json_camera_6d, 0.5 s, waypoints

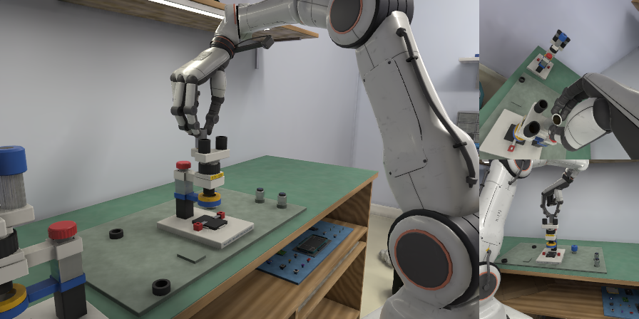R -92 -76 806, -5 97 23, -68 13 -72, 20, tips 21 46 176, 33 88 177, 9 86 177, -14 57 91, -30 56 82. Base. Camera 359, 1 -98 -21
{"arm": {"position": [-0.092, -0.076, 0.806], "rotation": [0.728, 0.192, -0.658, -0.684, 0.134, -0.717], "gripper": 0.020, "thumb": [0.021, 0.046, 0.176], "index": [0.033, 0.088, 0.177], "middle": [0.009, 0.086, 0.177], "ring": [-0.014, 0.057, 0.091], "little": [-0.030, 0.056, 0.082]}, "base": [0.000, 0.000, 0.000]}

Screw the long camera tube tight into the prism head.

{"arm": {"position": [-0.089, -0.076, 0.806], "rotation": [0.023, 0.236, -0.971, -0.999, -0.042, -0.034], "gripper": 0.004, "thumb": [0.022, 0.054, 0.174], "index": [0.033, 0.085, 0.177], "middle": [0.009, 0.082, 0.176], "ring": [-0.014, 0.058, 0.083], "little": [-0.030, 0.058, 0.076]}, "base": [0.000, 0.000, 0.000]}
